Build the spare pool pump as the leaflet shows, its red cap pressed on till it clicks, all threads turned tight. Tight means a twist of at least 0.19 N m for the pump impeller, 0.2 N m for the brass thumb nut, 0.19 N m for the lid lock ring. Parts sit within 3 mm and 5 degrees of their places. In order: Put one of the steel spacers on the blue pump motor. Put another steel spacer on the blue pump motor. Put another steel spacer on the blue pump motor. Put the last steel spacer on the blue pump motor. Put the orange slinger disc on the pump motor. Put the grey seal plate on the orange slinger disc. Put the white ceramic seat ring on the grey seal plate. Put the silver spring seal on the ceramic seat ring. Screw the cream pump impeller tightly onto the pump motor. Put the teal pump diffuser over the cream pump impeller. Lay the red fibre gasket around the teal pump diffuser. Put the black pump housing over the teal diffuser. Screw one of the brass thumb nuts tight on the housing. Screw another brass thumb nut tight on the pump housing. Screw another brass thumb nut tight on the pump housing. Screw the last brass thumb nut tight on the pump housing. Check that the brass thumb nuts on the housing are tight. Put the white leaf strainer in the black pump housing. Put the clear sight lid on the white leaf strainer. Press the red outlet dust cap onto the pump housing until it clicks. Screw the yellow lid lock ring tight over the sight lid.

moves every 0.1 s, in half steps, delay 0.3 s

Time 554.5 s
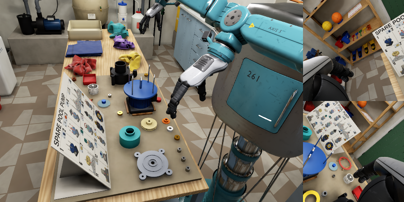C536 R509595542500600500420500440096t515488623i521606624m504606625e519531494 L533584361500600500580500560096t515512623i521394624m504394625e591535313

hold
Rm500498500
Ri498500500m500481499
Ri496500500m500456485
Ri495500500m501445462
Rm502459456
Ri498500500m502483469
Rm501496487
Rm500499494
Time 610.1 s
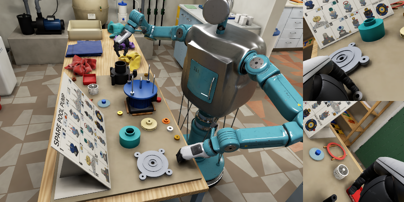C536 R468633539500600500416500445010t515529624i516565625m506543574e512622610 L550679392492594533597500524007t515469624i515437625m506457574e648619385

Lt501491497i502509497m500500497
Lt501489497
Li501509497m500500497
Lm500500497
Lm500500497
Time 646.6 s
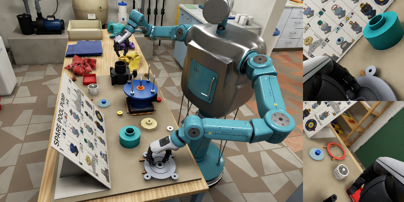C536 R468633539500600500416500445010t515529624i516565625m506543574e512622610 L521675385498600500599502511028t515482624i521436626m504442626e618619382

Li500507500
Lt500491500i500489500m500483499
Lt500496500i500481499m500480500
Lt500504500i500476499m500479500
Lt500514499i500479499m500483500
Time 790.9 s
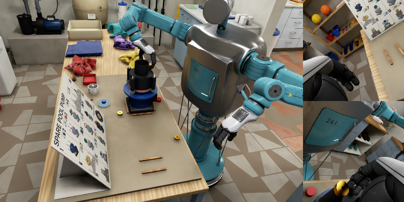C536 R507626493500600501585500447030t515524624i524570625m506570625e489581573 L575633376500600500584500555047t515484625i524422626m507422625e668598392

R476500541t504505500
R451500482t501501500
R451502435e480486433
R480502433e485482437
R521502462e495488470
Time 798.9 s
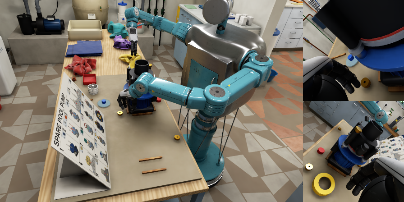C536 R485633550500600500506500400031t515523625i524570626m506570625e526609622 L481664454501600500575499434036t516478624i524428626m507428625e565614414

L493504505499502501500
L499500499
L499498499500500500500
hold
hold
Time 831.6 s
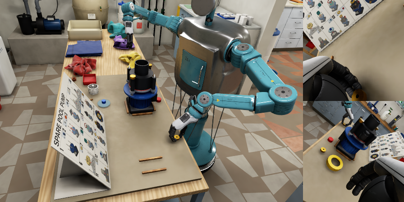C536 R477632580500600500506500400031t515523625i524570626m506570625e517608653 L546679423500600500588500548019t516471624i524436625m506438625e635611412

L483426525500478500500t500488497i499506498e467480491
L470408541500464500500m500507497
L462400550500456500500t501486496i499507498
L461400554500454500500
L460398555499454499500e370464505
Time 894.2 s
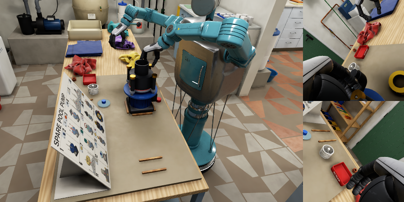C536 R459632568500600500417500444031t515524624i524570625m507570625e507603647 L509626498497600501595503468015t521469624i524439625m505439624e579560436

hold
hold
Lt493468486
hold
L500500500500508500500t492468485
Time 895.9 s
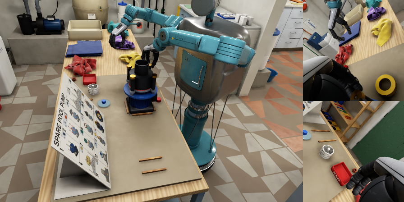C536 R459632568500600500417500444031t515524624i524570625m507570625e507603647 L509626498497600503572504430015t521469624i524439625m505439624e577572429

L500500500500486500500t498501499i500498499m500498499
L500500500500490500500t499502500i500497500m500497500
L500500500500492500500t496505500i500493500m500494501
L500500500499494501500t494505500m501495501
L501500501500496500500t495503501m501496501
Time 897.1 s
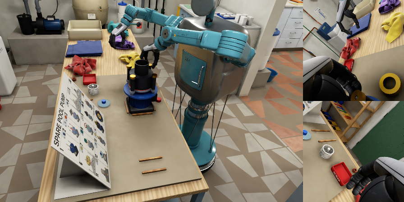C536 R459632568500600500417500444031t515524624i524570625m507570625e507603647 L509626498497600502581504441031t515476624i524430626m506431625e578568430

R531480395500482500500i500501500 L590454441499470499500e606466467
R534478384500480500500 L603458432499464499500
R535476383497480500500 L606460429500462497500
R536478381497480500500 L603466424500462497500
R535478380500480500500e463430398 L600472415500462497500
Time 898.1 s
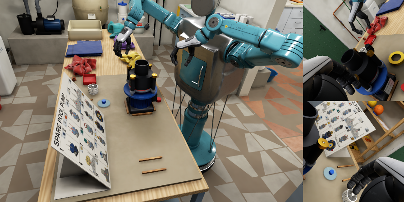C536 R474623516500600501437500422035t515522624i524572625m507572625e486569606 L549607466496600501599504489031t515476624i524430626m506430625e634572417

R516488441497490500500e501490446 L538548380498460496500
R507494471 L526560383498462496500
R502498491 L519568385499462499500
R500500500 L515570386499462499500
L515568392500464497500
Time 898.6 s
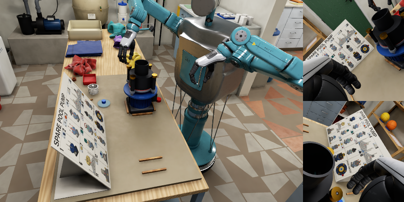C536 R481619494500600501447500415035t515522624i524572625m507572625e485564588 L563613438498600501598502522031t515476624i524430626m506430625e651591418

L512554413499472499500
L507538439499480499500
L504520466
L501508487499496499500
hold
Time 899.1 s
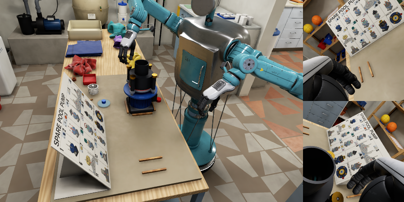C536 R481618493500600500448500415035t515522624i524572625m507572625e485564587 L567631409499600501585500553031t515476624i524430626m506430625e659601422

hold
R503506497500484500500
R505512494500468500500
R505516494500458500500
R507518493500454500500
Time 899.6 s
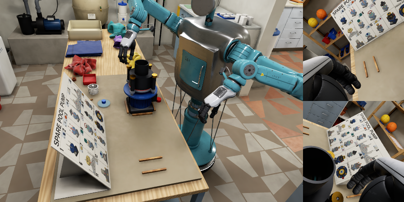C536 R481618493500600500448500415035t515522624i524572625m507572625e485564587 L567633406500600500583500555031t515476624i524430626m506430625e659601422

R507526495500468500500
R504532498500484500500t500502500i500498500m500498500
R501522501497486500500t501504500
R500508500494484500500t500501500
R499502501494490500500t500504500i500498500m500498500
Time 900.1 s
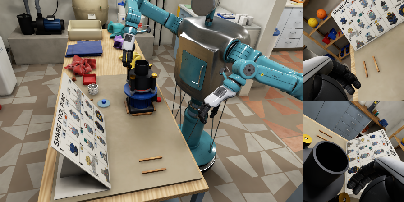C536 R483623492500600500479500402035t515522624i524572625m507572625e482571588 L567633406500600500583500555031t515476624i524430626m506430625e659601421

R500500500497496500500t500499500i500499500m500499500
hold
R500500500i500501500m500501500
Rt500502500i500498500m500497500
Rt500504500i500496500m500495500
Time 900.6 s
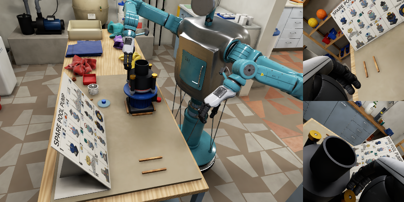C536 R483626492499600496488496401028t515526624i524569625m507569625e480575590 L567633406500600500583500555031t515476624i524430626m506430625e659601421

hold
Rt500503500i500496500m500495500
Rt500503500i500496500m500495500
Rt500498500i500495500m500495500
Rt500505499i500498499m500497499
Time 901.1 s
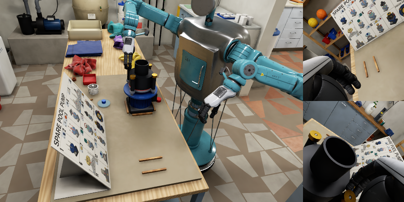C536 R483626492499600497488497401023t515527624i524566625m507565625e480575590 L567633406500600500583500555031t515476624i524430626m506430625e659601421

Rt502519494i499492497m499492496
Rt503531488i498487495m499487493
Rt504533486i498485494m499486492
Ri497484494m499485493
hold
Ri497484494
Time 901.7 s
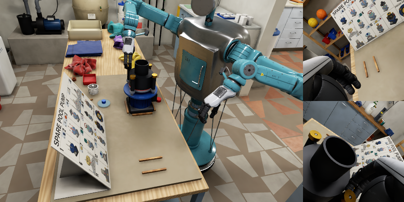C536 R483626492499600497488497401016t514530623i524563625m506561624e480575590 L567633406500600500583500555031t515476624i524430626m506430625e659601421

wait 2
R500498500500516500500e507482495
R501498499500530500500
R501498499500536500500
R499498499500538500500
R499498499500538500500t509531487m500484492
R497498500500538500500
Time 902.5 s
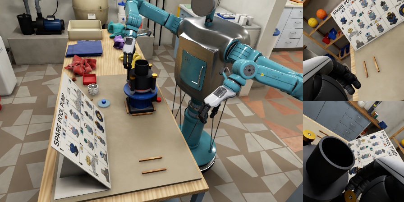C536 R483626492499600497475497403016t512531623i524562625m506561625e481572589 L568633406500600500583500555031t515476624i524430626m506430625e659602421

R497498500500538500500t513531487i497486495e512474481
R500498500500536500500
R499498501501524501500t515532487m497482491
hold
Rt517532487
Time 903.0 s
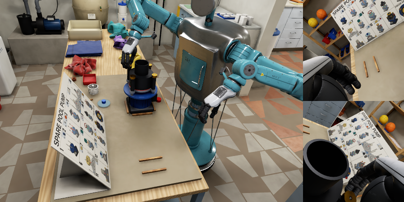C536 R483626492498600497442497419016t507531623i524561624m508563625e484566584 L568633406500600500583500555031t515476624i524430626m506430625e659602421

hold
R500498500500502500500t518532486i497485494
R501500499500510500500i497483493m499486493
R501500499500518500500
R503500497500514500500
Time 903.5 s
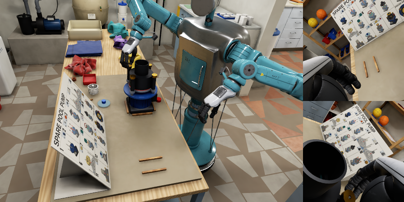C536 R483626492498600498439497421015t510531623i524562625m506560624e485565584 L567633406500600500583500555031t515476624i524430626m506430625e659602421

hold
Rt518532485i495483493
hold
R501500499500500500500
Rt519532485i495482493
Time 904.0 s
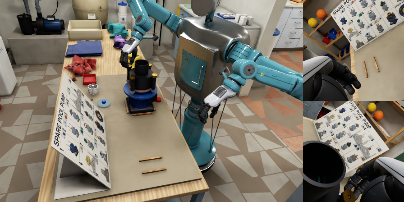C536 R483626492497600498433496426014t510531623i526562625m506559624e485564582 L567633406500600500583500555031t515476624i524430626m506430625e659602421

hold
hold
R503500497500498500500t514529488i495483493m499490495
R504500496500492500500t508512497i497493498m500496498
R504500496501490499500t500499500i500501500m500501500
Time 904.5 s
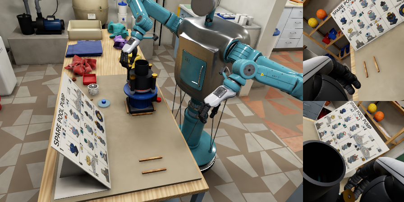C536 R483626492497600497433496426014t511531623i526562625m506558624e485564583 L567633406500600500583500555031t515476624i524430626m506430625e659602421

R503500497501488499500t500499500
R503500497499488499500t500499500i501502500m500502500
R503500497499490499500t501499500i500502500m500502500
R504500498500492500500t501497500i500504500m500505500
Rt504494500i499505500m501509500
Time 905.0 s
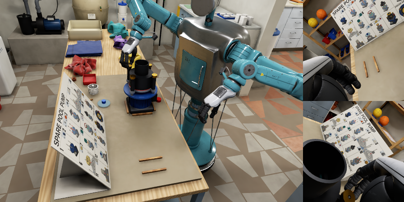C536 R483626492498600497441496420019t509528623i526564625m506560624e484566584 L567633406500600500583500555031t515476624i524430626m506430625e659602421

R501500499500498500500t506495501i498504500m501510501
Rt504497501m501505501
Rt502500501m500501501
hold
R499498501t501504500i500498500m500498500
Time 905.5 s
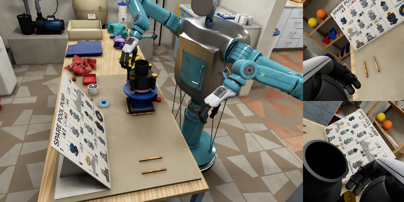C536 R483626491498600497444496417033t514522624i524569625m507571625e484566585 L567633406500600500583500555031t515476624i524430626m506430625e659602421

R492482506t501507500i500495500m500495500
R478466512500498500500t500506500m500495500
R446478526t500501500i500495500m500495500
R414504540499498501500t500504499i499499500m500498500e492524550
R401534545497498500500t501511497i499496499m500496498e488538549
R403552544499498501500t500502500i500499500m500499500e486546542
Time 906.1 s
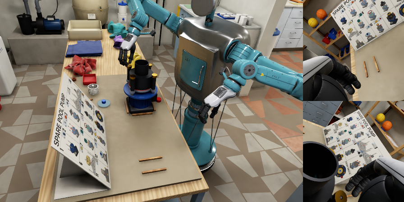C536 R477621494498600497444496417021t515529625i524564625m506565625e484567589 L568633406500600500583500555031t515476624i524430626m506430625e659602421

R410566539499496501500t500506498i500496499m500496499e486552533
R414576535497496503500t499496501i500501500m500500501e488548525
R415580533 L500500500
R418580533497498503500i500502501
R421578533
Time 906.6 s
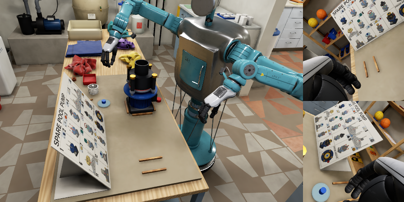C536 R454633504497600495447494416011t516535623i524561625m506561624e481576598 L568633406500600500583500555031t515476624i524430626m506430625e659602421

R426572530499498501500
R443558524499498501500
R461540516
R479520508499500501500
hold
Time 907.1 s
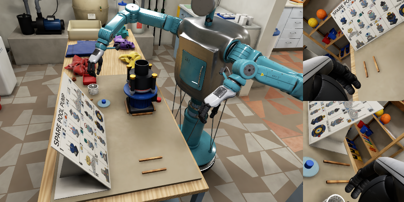C536 R433654513496600494449493415016t515531624i524563626m506562625e478590600 L567633406500600500583500555031t515476624i524430626m506430625e659602422

hold
R500498500
R499502499
R500514492
R501530484
R502542480e495512473
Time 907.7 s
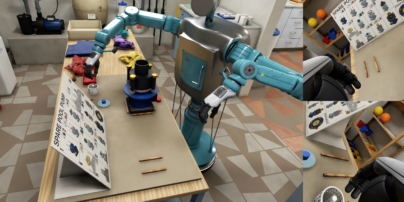C536 R429658514496600493449492414016t515531624i524563626m506562625e478594599 L568633406500600500583500555031t515476624i524430626m506430625e659602421

R501544482499500501500e495514473
R500540489e498516485
R498532496e500514492
R501518499
R501506499
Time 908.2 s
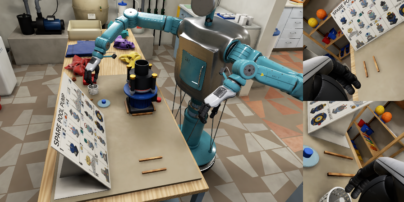C536 R429667510495600493449491414016t515531624i524563626m506562625e477598594 L568633406500600500583500555031t515476624i524430626m506430625e659602421

R500500500
Rt500502500i500497500m500497500
Rt500504500i500495500m500495500
Rt500504500i500494500m500495500
Rt500504500i500494500m500495500
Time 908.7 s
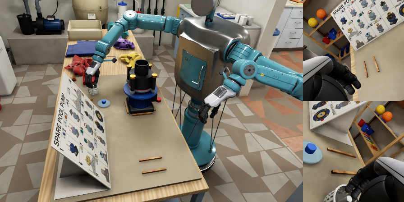C536 R429670510495600492449491415015t515531624i524562626m506562625e476599593 L568633406500600500583500555031t515476624i524430626m506430625e659602421

Rt500504500i500494500m500495500
Rt500499500i500494500m500495500
Rt500502499i500498499m500499499
Rt501507498i499498498m500498498
Rt501512496i499498498m500497497
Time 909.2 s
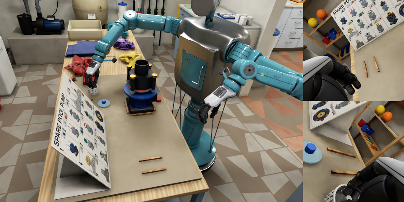C536 R429670510495600492449491415005t515535625i524555626m507556626e476599593 L568633406500600500583500555031t515476624i524430626m506430625e659602421

Ri499497499
Rt501510497i499495498m499495498
hold
Rt501508498
hold
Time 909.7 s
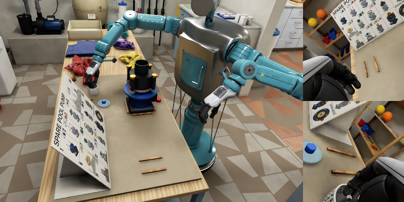C536 R429670510495600492449491415003t515537624i524555626m507556625e476599593 L568633406500600500583500555031t515476624i524430626m506430625e659602421

hold
R503472500
R508440497
R521408492
R535388486e509440517
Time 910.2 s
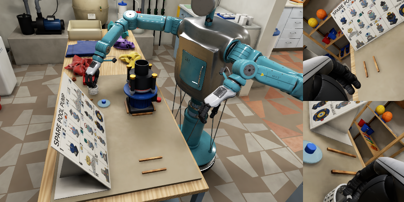C536 R429670510495600493449491415002t515537624i524554625m506554625e476599593 L567633406500600500583500555031t515476624i524430626m506430625e659602421

R540378483e512436514
R543376483e512440508
R543376483e516442506
R543376483e517444502
R543376483e515450492
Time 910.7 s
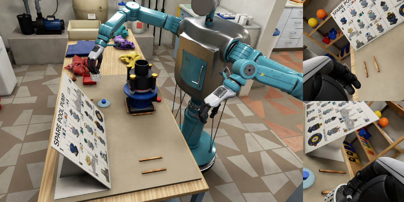C536 R438639506495600492449490415002t515537624i524554625m506554625e479583598 L568633406500600500583500555031t515476624i524430626m506430625e659601422

R546376483t500509497e518448489
R552382480e521446484
R564392475e525442479
R585424467
R604454458
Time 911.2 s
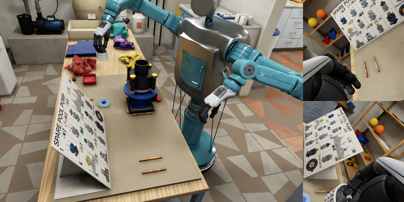C536 R449609502495600492449491415002t515537624i524554625m506554625e483572597 L567633406500600500583500555031t515476624i524430626m506430625e659602421

R617486453
R621508451e524460462
R618520454e525462458
R610524457e526466454
R588522464
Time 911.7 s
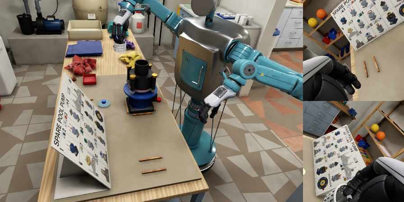C536 R479595491495600493449491415002t515537624i524554625m506554625e490556588 L567633406500600500583500555031t515476624i524430626m506430625e659602421

R561516475
R532508489
hold
R500500500
hold
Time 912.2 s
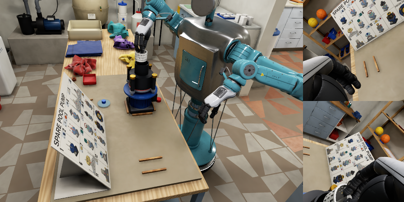C536 R499600483495600492449491415002t515537624i524554625m506554625e495550579 L568633406500600500583500555031t515476624i524430626m506430625e659602421

R500502500
R500510500
R500520500503500500500
R501524499
R501524499
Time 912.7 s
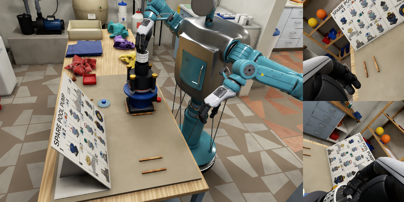C536 R499601483495600492449491415002t515537624i524554625m506554625e495551578 L568633406500600500583500555031t515476624i524430626m506430625e659602421

R500528500
R500534500e497504494
R500540500
R500540500
R500536500
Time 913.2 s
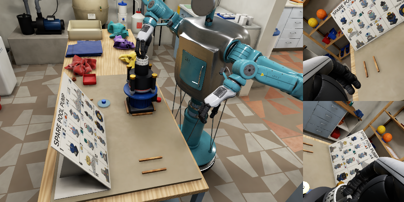C536 R499609483495600494449492414002t515537624i524554625m506554625e494552577 L567633406500600500583500555031t515476624i524430626m506430625e659602422

R500526500
R501514501
R500504500
hold
hold
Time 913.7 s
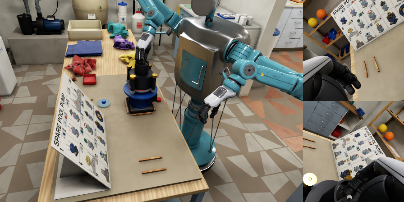C536 R500617482495600494449492414002t515537624i524554625m506554625e492555575 L568633406500600500583500555031t515476624i524430626m506430625e659601422

Rt500507498i499496499m500498499
Rt500502500i500499500m500499500
Rt500499500i500501500m500501500
Rt500499500m500501500
Rt500498500i500502500m500502500
Rm500502500
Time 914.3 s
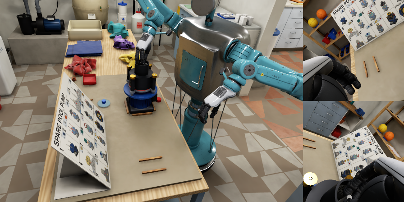C536 R500617482495600494449492414003t515537624i524555625m506555625e492555575 L568633406500600500583500555031t515476624i524430626m506430625e659601422

Ri500502500
Rm500502500
Rt500501500
Rm500502500
Rm500503501
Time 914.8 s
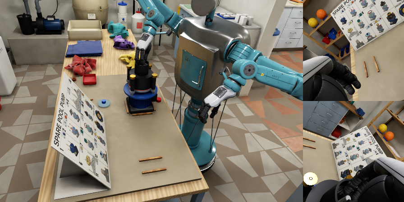C536 R500617482495600494449492414007t515534624i524557625m506556625e492555575 L568633406500600500583500555031t515476624i524430626m506430625e659601422

hold
Rm500503501
R499496499
R494476500m500503501
R483456501t500499500i500501500m500504501
R445460501501496499500t500493500i500508500m500508500e494506521
R404478504501492499500t500490500i500511500m500510500e478526524
R378496505503488497500e468542522
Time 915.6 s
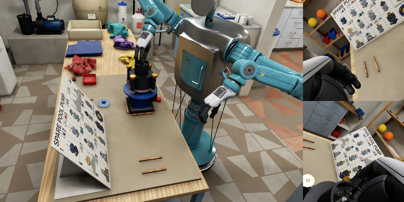C536 R499613482495600493449492415009t515535624i524558625m506559625e492554576 L567633406500600500583500555031t515476624i524430626m506430625e659601422

R377508506504488498500
R393542504503488500500i499501500
R414576502503488500500m501500500
R435604503503488500500
R449614502501490499500e477560492
